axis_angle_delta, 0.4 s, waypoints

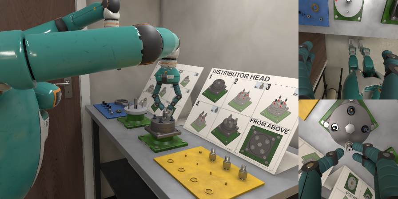R 570 -42 134, 0 2 -100, -77 64 1, 15, tips 0 -17 145, 12 16 146, -12 16 146. L 432 173 274, 0 0 -100, 0 -100 0, 126, tips 0 75 145, 12 -74 147, -12 -74 147. Base. Camera 109 -726 355, 48 85 -23, 87 -49 2

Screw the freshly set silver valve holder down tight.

right position: -0.4 0.2 -0.1; rotation: -0.01 -0.02 1.00 51.2; gripper: 1.5; thumb: 0.0 0.1 0.0; index: 0.0 0.0 0.0; middle: 0.0 0.0 0.0
left position: 0.0 0.0 0.0; rotation: -0.95 -0.32 -0.05 0.2
base: -0.1 0.0 0.0
